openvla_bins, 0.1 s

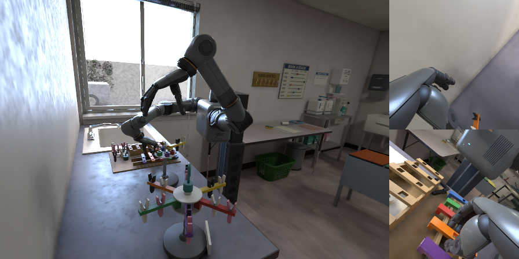R -266 155 1157, 0 95 31, 90 -14 41, 22, tips 16 28 124, 25 66 125, 6 66 124, -13 40 66. L -95 -59 609, -6 96 28, 97 -1 25, 96, tips 17 13 122, 29 -106 123, 6 -107 125, -18 -107 121. Base. Camera 535, 6 -96 -28

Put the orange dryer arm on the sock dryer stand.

128 128 128 128 128 128 43 128 132 128 128 124 128 128 124 128 128 128 128 128 128 128 128 128 128 255 128 128 128 128 128 128 128 128 128 128 128 128 128 128 128
